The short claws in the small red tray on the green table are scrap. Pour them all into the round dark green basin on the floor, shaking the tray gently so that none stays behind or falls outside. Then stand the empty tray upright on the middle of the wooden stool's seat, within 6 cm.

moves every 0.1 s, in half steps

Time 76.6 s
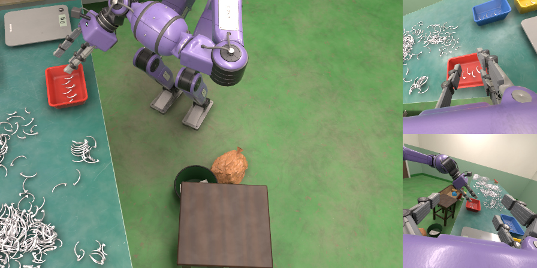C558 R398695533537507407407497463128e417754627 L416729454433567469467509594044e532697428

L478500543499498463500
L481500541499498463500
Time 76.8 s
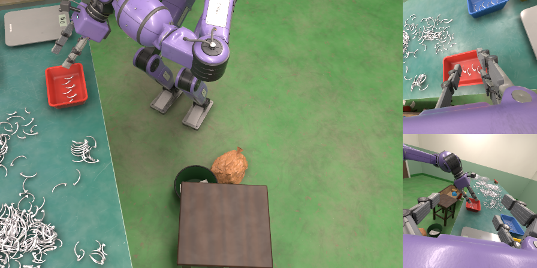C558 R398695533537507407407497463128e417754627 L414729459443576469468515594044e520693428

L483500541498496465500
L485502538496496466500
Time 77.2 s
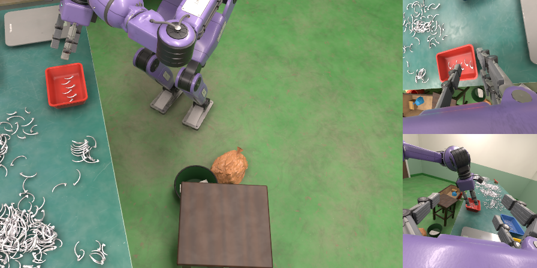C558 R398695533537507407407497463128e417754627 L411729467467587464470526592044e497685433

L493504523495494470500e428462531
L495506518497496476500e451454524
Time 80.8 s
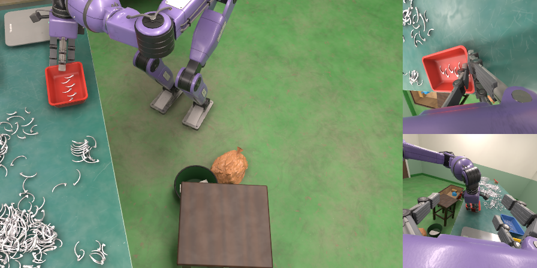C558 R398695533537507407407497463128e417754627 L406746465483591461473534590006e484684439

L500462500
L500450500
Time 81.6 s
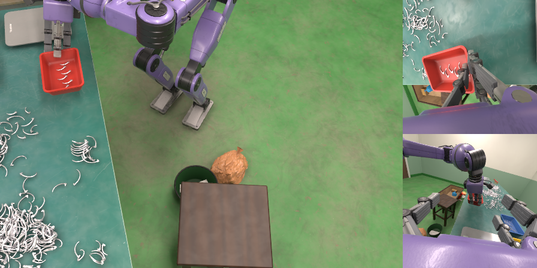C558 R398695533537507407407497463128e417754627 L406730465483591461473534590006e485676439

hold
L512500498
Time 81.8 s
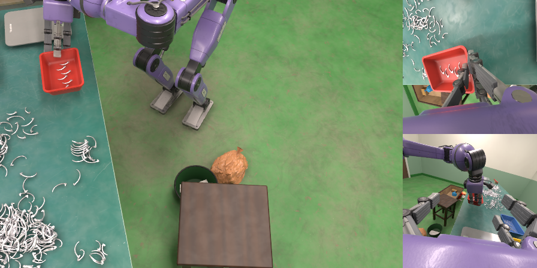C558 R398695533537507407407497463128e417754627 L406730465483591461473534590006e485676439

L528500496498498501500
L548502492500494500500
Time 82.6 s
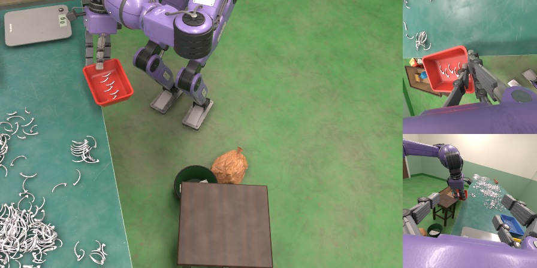C558 R398695533537507407407498463128e417755627 L440737459489590458458534584006e508675430

L586554486499482498500e564522484
L579564486501482497500e554534492
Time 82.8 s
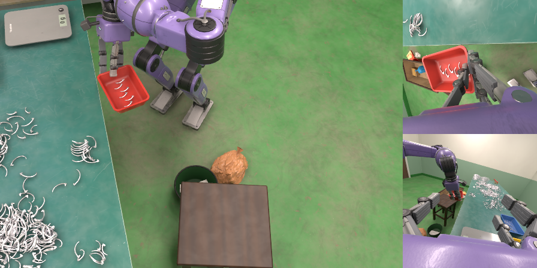C558 R398695533537507407407497463128e417755627 L449744457492590458453534581006e516677429

R500500500 L573570486499484498500
L565576488500484500500
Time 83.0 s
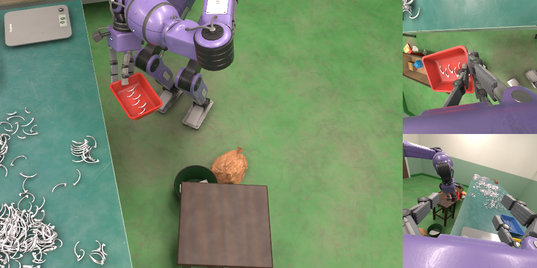C558 R398695533537507407407497463128e417754627 L457752456495590457448534578006e522681428

L560582490500484500500
L553588490499484503500
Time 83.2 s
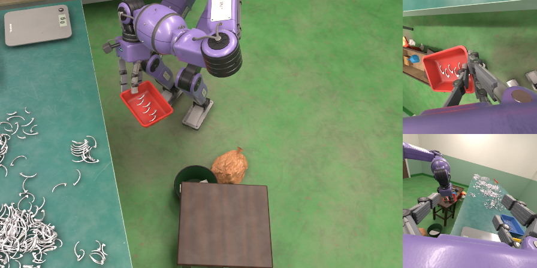C558 R398695533537507407407497463128e417754627 L463762454497590457443533575006e527687428

L548590492500484506500
L542592493501484510500
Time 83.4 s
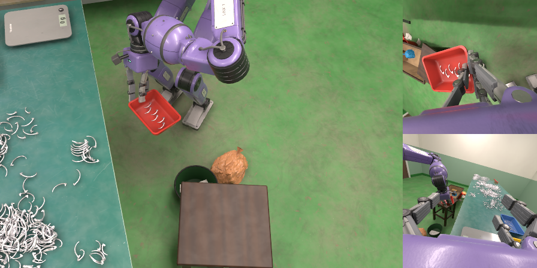C558 R398695533537507407407497463128e417754627 L468772453497590457437531571006e532694428

L536594493500484515500
L531598492499486517500e558566518
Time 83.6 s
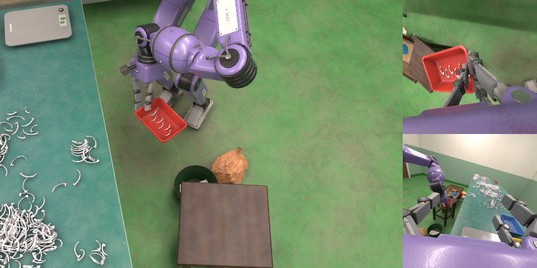C558 R398695533537507407407497463128e417754627 L471780453495590457433528568006e538700429

L527598492500486519500
L523600493500486521500
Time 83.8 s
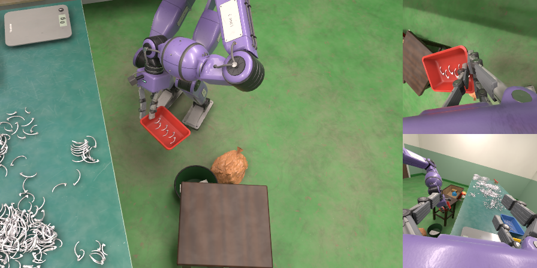C558 R398695533537507407407497463128e417754627 L475794452489590457426522563006e544708432

L519600494498486520500
L517600493498486520500
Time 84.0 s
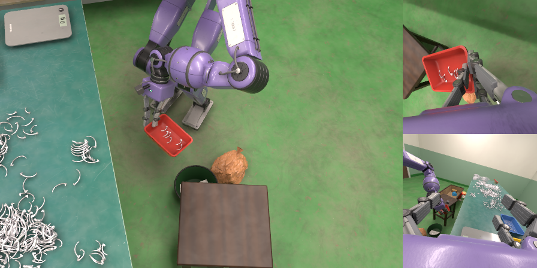C558 R398695533537507407407497463128e417754627 L477806451485588455421517559006e549714435

L513600494498488520500
L509602495497488518500
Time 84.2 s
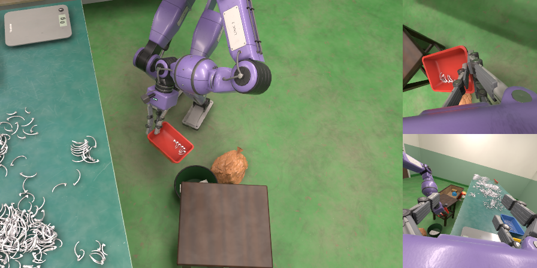C558 R398695533537507407407497463128e417754627 L479817450481587454417511555006e552721438

L507602496496488514500
R500500500 L505602494497488511500e494560529
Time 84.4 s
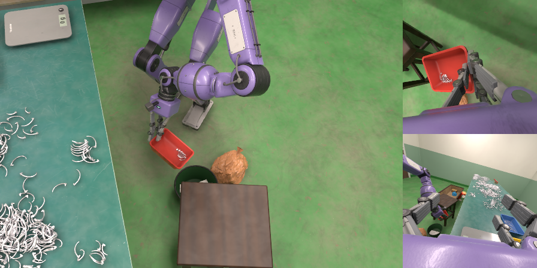C558 R398695533537507407407497463128e417754627 L480829450479585452414508551006e553729442

L502598493499488509500e486558529
L498588494498490507500e486554529
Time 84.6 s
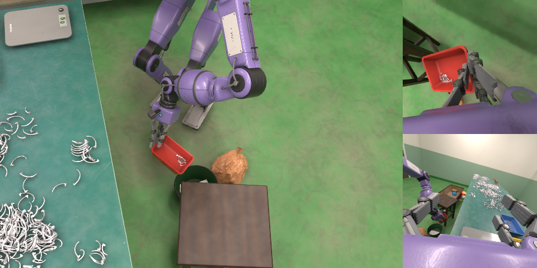C558 R398695533537507407407497463128e417754627 L480840449478584451412505547006e552735445

L499574496499492504500e485546528
L499552496499494503500e487532519
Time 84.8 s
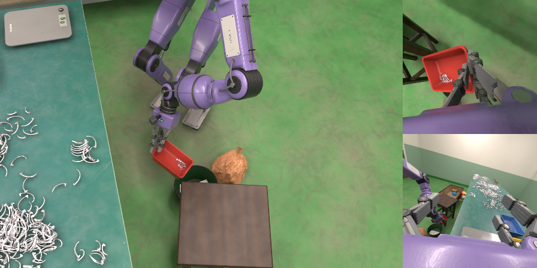C558 R398695533537507407407497463128e417754627 L480847449478584450410503544006e551741448

L497532497499496503500
L498514501
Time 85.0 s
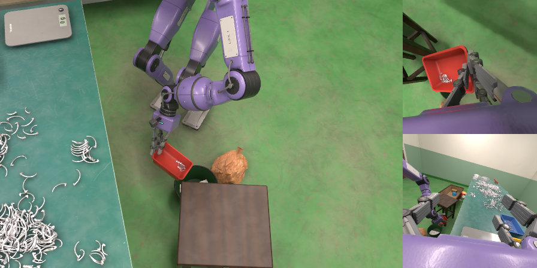C558 R398695533537507407407498463128e417754627 L480850448478583449410503543006e549743450

hold
hold
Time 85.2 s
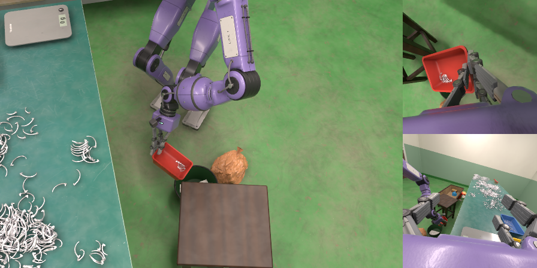C558 R398695533537507407407497463128e417754627 L479850448478583449410503543006e549743450

hold
L500500500
R500498500 L500504500
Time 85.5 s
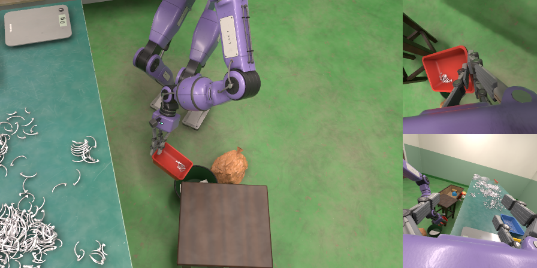C558 R398695533537507407407497463128e417755627 L479850448478583449410503543006e549743450

Re493506498 L500508500e509516508
Re489508499 L500514500e516526510
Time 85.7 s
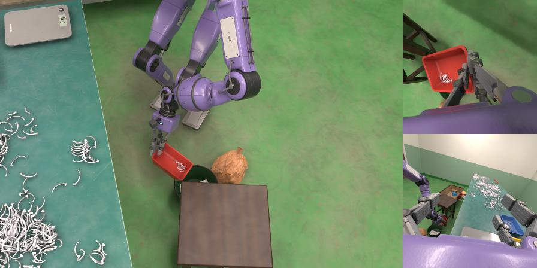C558 R398695533537507407407498463128e416755627 L479851448478583449410503543006e550745451

Re484508503 L503518501e515530508
R500498500e482508503 L500522500e513532507
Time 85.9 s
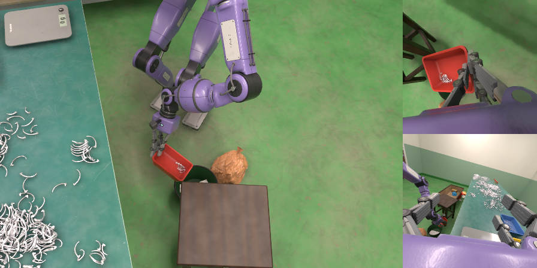C558 R398695533537507407407498463128e414756627 L480854449478583449410503543006e552748452

Re478510505 L501528502e513538507
Re476512505 L501530502e512542505
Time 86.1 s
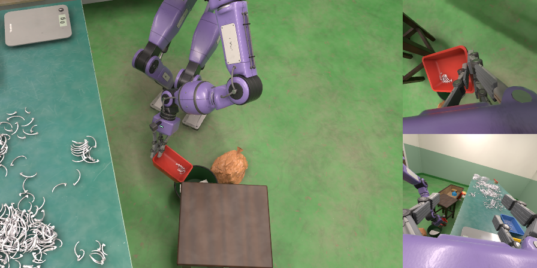C558 R398695533537507407407498463128e412757628 L480858449478583449410503543006e553752453

Re472512504 L500532500e511546503
Re470514503 L500536500e511550503
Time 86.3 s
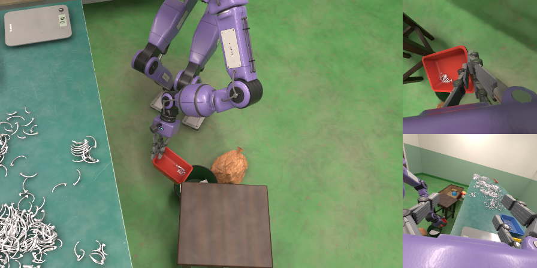C558 R398695533537507407407498463128e409758629 L480862449478583449410503543006e554757453

R500498500e470514503 L500540500e511552503
Re470512503 L500540500e509552503
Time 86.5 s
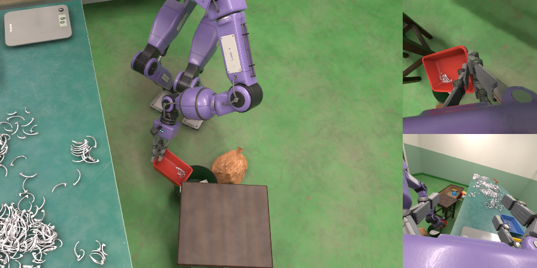C558 R398695533536507407407497463128e405759629 L480866449478583449410503543006e555763453

Re471512501 L500540500e509552503
Re473514500 L500542500e510554505
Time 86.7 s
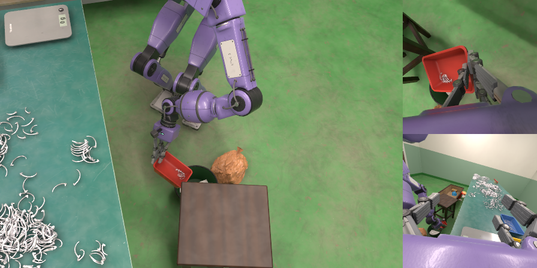C558 R398695533536507407407497463128e402760629 L480871449478583449410503543006e556769454

Re473512500 L499540498e509554503
Re472512498 L500540500e509552501
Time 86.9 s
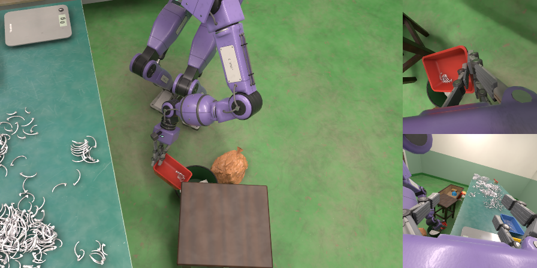C558 R398695533536507407407497463128e399761630 L480875449478583449410503543006e557775454

R500500500e474512498 L500538500e509550501
Re476512497 L500534500e511550503
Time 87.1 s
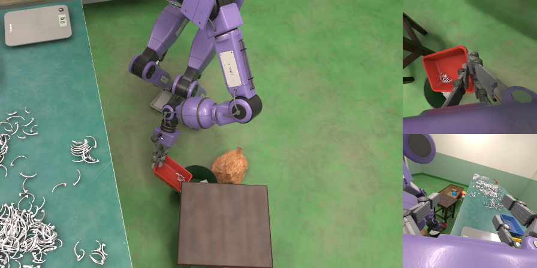C558 R398695533536507407407497463128e396762630 L480880449478583449410503543006e558781454

Re475512495 L500530500e511548501
Re480510496 L499528498e509542501
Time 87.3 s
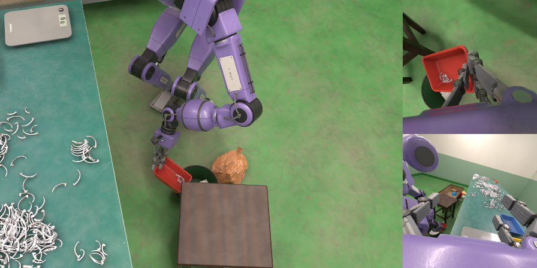C558 R398695533536507407407497463128e393763629 L480883449478583449410503543006e560786454

R500500500e484508497 L498524501e508536506
R500502500e489508497 L500518500e507528508
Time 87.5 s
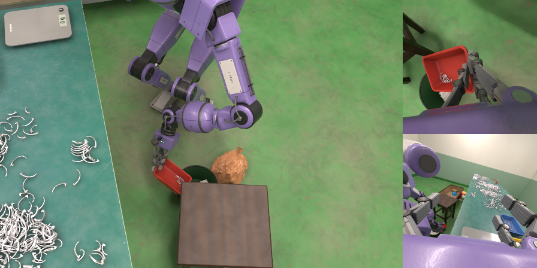C558 R398695533537507407407497463128e391764629 L479886449478583449410503543006e561790455

Re493506498 L500514500e507522508
L499510498e505518509
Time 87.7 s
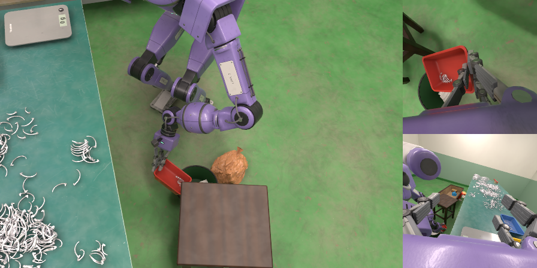C558 R398695533537507407407497463128e390764629 L480887448478583449410503543006e562792456

Le505512509
hold
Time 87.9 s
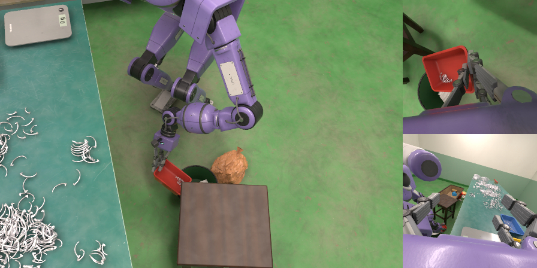C558 R398695533537507407407497463128e390764629 L479887448478583449410503543006e562794457

hold
L501500502
L506494506498502507500
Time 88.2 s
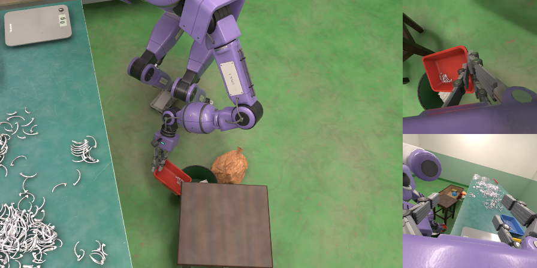C558 R398695533537507407407497463128e390765629 L479887448478583449410503543006e562794457

L514486510496504514500
L521480514493508525500
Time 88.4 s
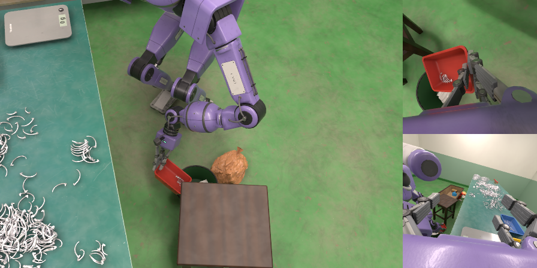C558 R398695533537507407407497463128e390765629 L481886450473581448411498545006e566792458

L527476519491510530500
L527480519494510527500
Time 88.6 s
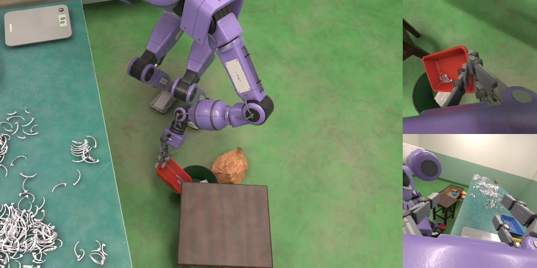C558 R398695533537507407407497463128e390765629 L484883452461576447413489548006e573789460

L522488516496508520500
L519492513497508518500
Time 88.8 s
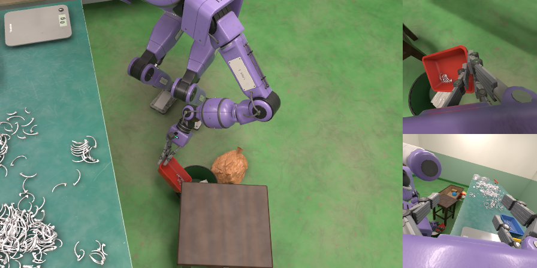C558 R398695533537507407407497463128e390765629 L486882453455572448415484551006e578787462

L519492513495508518500
L521494512497508518500
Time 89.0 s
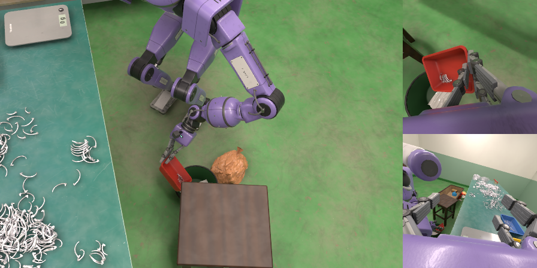C558 R398695533537507407407497463128e390765629 L488881455447567448419478554006e582785464

L521496514497508518500
L521494512497508518500
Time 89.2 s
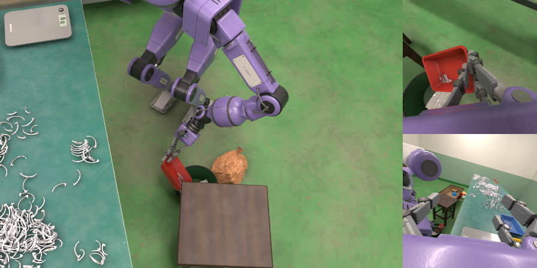C558 R398695533537507407407497463128e390765629 L490880456440563450423472557006e585784466

L522494510497508518500
L528494510497508524500
